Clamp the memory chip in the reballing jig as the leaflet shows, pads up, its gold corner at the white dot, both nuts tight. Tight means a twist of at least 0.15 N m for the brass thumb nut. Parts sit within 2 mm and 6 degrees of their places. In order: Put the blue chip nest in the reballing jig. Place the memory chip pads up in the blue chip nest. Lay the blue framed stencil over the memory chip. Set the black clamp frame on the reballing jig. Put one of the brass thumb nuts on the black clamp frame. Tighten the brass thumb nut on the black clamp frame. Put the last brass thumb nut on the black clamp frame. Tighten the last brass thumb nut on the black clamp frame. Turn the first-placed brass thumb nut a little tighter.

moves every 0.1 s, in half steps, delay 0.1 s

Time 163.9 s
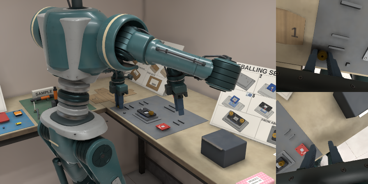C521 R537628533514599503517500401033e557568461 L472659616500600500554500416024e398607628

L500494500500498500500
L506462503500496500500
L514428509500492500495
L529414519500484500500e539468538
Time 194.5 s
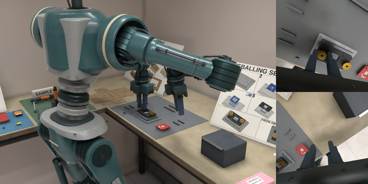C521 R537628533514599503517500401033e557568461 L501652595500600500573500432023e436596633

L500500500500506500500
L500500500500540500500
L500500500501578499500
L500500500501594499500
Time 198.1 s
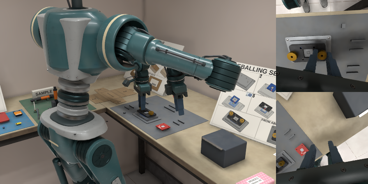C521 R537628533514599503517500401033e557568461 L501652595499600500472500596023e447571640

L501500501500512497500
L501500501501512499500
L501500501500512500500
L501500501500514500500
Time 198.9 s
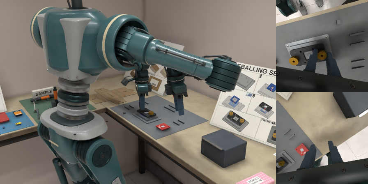C521 R537628533514599503517500401033e557568461 L501652595500600500490500600023e447570640

L501500501500514500500
L501500501500514500500
L501500501500514500500
L500500500500498500500
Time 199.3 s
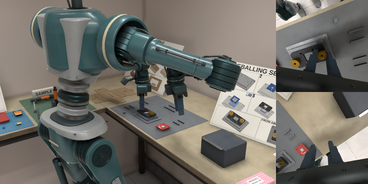C521 R537628533514599503517500401033e557568461 L501652595500600500499500600023e447569640

hold
hold
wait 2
L500500500500500500510
L500500500500500500509
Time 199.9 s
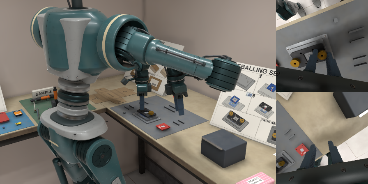C521 R537628533514599503517500401033e557568461 L501652595500600500497500600023e447569640

hold
hold
L500500500500498500500
L500484497500490500500
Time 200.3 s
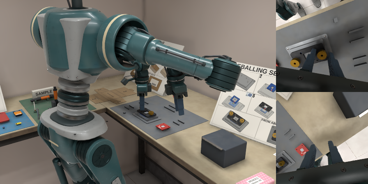C521 R537628533514599503517500401033e557568461 L501652595500600500497500600032e447569640

L504466493500478500500
L515468481500470500500
L525480462500466500500
L531492454500464500500
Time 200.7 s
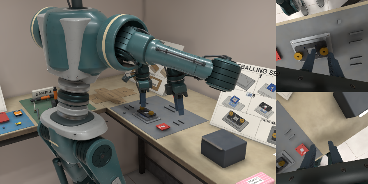C521 R537628533514599503517500401033e557568461 L503646592500600500479500598032e450568638

L534500451500464500500
L531512457500464500500
L525522462500466500500
L515528478500472500500
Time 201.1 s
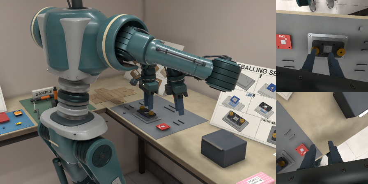C521 R537628533514599503517500401033e557568461 L510647582500600500453500588032e458572630

L506528492500476500497
L501518499500454500500
L500508500500426500500
L500502500501410499500
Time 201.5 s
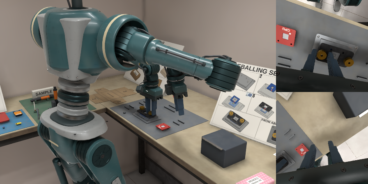C521 R537628533514599503517500401033e557568461 L511652580499600500427500569029e458576629

L500500500501406499500
L500498500500404500500
L500500500500404500500
L500500500500406500500
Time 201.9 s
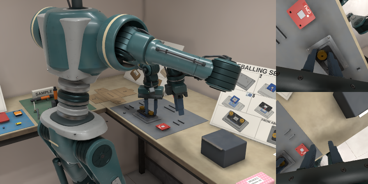C521 R537628533514599503517500401033e557568461 L511652580500600500400500503029e457581628

L500500500500408500500
L501500501500438500500
L500502500500476500500
L500500500
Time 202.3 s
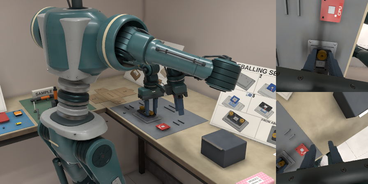C521 R537628533514599503517500401033e557568461 L511652580500600500413500451029e455584628

L500500500500500500482
hold
hold
hold
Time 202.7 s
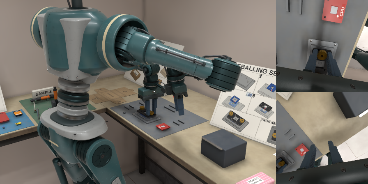C521 R537628533514599503517500401033e557568461 L511652580500600500413500450024e455584628

hold
hold
L500498500500518500500
L500498500500534500500
L500498500500538500500
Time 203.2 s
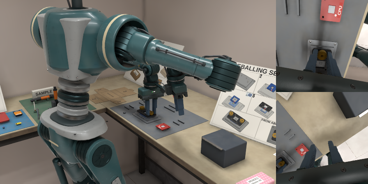C521 R537628533514599503517500401033e557568461 L511652580500600500409500458023e455583628

L500498500499538499500
L500498500499538499500
L500500500500536500500
L500500500501536499500
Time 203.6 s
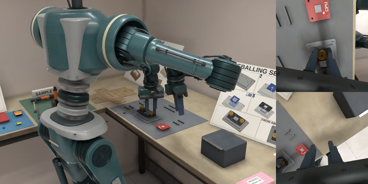C521 R537628533514599503517500401033e557568461 L511652580500600500401500486023e456581628

L500500500501538499500
L500500500500538500500
L500500500500538500500
L500500500500538500500
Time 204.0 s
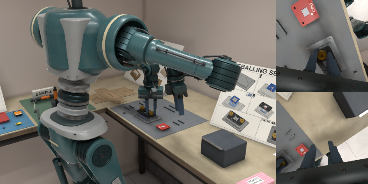C521 R537628533514599503517500401033e557568461 L511652580500600500401500514023e457579628

L500500500500536500500
L500500500500528500500
L500500500500518500500
L500500500500514500500
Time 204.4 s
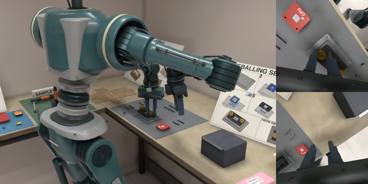C521 R537628533514599503517500401033e557568461 L511652580500600500407500537023e458578629

L500500500500514500500
L500500500500514500500
L500500500500512500500
L500500500500496500500
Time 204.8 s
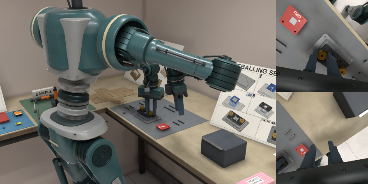C521 R537628533514599503517500401033e557568461 L511652580500600500411500546023e458577629

hold
hold
hold
hold
L500500500500498500510
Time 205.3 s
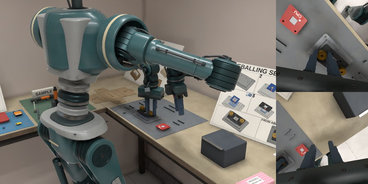C521 R537628533514599503517500401033e557568461 L511652580500600500410500544023e458577629

hold
hold
hold
L499486501
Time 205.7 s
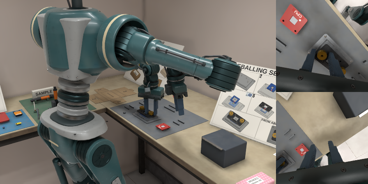C521 R537628533514599503517500401033e557568461 L511652580500600500410500543033e458577629

L496458507499498501500
L490440521494492503517
L478442543489482505500
L470450562484476507500
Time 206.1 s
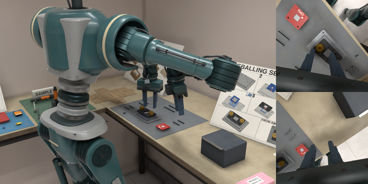C521 R537628533514599503517500401033e557568461 L509641585498600495407500536045e453572635

L464458570483476505500
L462466573483476505500
L463470574482476504500
L466472574483476502500
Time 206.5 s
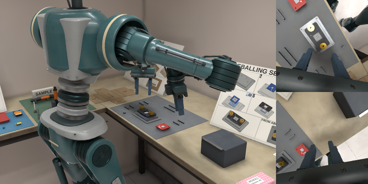C521 R537628533514599503517500401033e557568461 L501633601497598481402500518050e436569645

L466474571483476502500
L470478562486480503500
L478484546489484503500
L487490529493490501500
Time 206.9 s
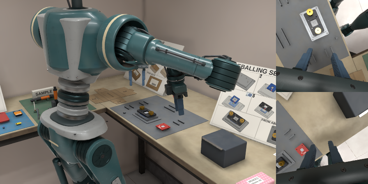C521 R537628533514599503517500401033e557568461 L494628615499595470400500502050e423567650

L495496513
hold
hold
hold
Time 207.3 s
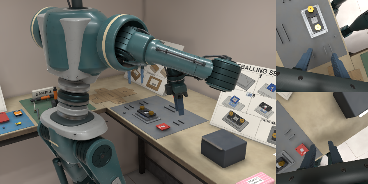C521 R537628533514599503517500401033e557568461 L494627616500595469400500501050e421567650

hold
hold
hold
hold
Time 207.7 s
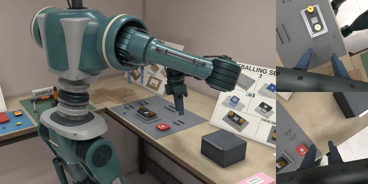C521 R537628533514599503517500401033e557568461 L494627616500595469400500501050e421567650

hold
hold
